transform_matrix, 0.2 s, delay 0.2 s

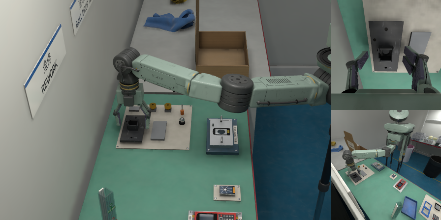R 873 -112 44, 0 0 -100, -98 21 0, 88. Base. Camera 892 1244 1059, -8 -81 -58, -99 13 -4
matrix: -0.206 -0.978 0.001 0.873 -0.978 0.206 -0.001 -0.112 0.000 -0.002 -1.000 0.044; gripper: 0.088
base: 0.000 0.000 0.000

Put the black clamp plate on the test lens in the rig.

matrix: -0.206 -0.979 0.004 0.874 -0.979 0.206 0.000 -0.113 0.000 -0.004 -1.000 0.028
